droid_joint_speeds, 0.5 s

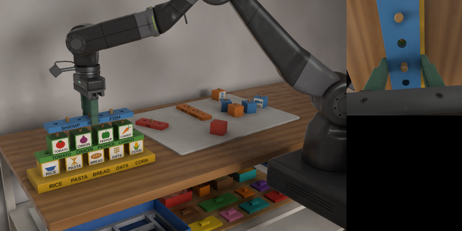R joints -55 56 49 0 74 -35, 493 511 164, 0 0 -100, 100 0 0, 47. Torso joints 531. Base. Camera -518 902 541, 79 -52 -33, -55 -83 1

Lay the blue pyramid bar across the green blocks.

[0.01, 0.01, 0.03, 0.02, -0.05, -0.01, 0.66, 0.000, 0.000, 0.000, 0.000]
